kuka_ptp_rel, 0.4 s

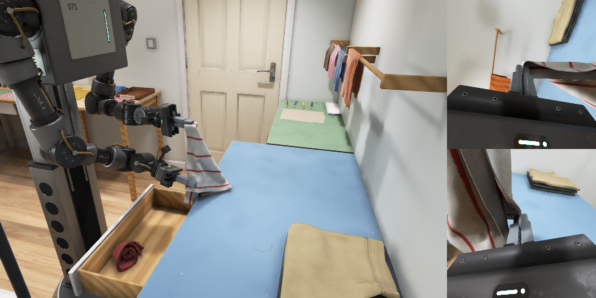R joints 6 -5 -74 61 73 -12 0, 462 -24 873, 97 -9 -23, 1 -92 38, 2. L joints -24 -6 -26 117 5 -4 -107, 432 41 1071, 96 -28 4, 4 1 -100, 2. Torso joints 926. Base. Camera 796 -821 1410, -25 87 -42, 96 27 0

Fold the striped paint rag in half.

R: PTP_REL {A1 0.36, A2 3.05, A3 3.83, A4 7.82, A5 -1.60, A6 3.15, A7 -17.67}
R: GRIP(5.0)
L: PTP_REL {A1 -0.22, A2 0.52, A3 1.44, A4 2.33, A5 0.77, A6 -0.31, A7 0.29}
L: GRIP(0.0)
